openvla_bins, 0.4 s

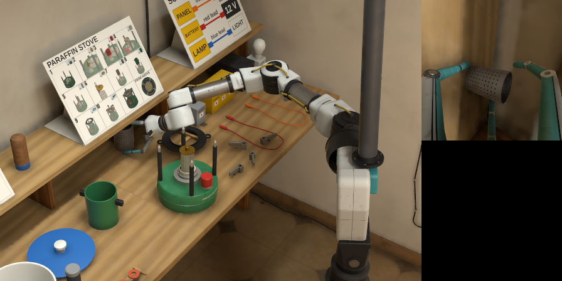R -334 -18 2495, -80 21 56, -21 -98 7, 116, tips 0 -64 200, 56 32 200, -56 32 200. Base. Camera 1534, 2 -80 -59

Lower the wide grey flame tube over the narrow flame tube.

127 127 133 128 128 128 152 128 131 128 124 126 128 131 127 128 128 128 128
